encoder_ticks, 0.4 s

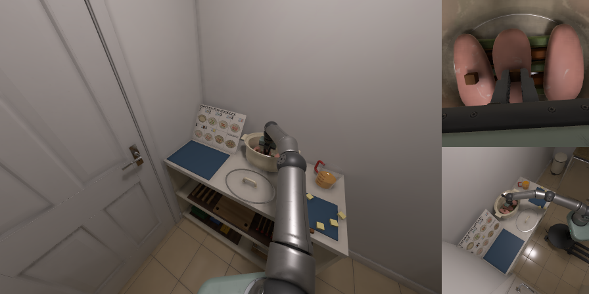R joints 27 72 33 36 -39 66 -149, 772 -242 80, 17 -13 -98, -59 -80 0, 15. Torso joints 565. Base. Head -5 38. Camera 19 142 739, 78 -7 -62, -9 -100 0
2353,2872,2427,2463,1604,2800,357,15,565,0,0,2048,1991,2481

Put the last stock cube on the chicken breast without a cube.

2353,2875,2425,2466,1603,2794,359,30,565,0,0,2048,1992,2480
